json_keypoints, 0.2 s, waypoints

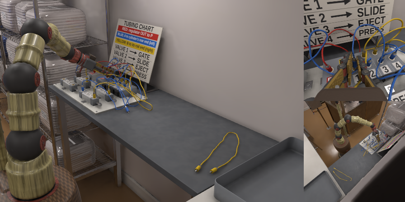R 628 455 91, 82 -18 -54, -22 -98 0, 12. Camera -170 -1027 635, 54 75 -39, 81 -59 0
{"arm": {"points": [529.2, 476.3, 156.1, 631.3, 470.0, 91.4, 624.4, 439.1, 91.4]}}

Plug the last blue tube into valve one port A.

{"arm": {"points": [520.7, 478.2, 153.4, 620.3, 466.0, 86.8, 616.0, 446.4, 86.9]}}
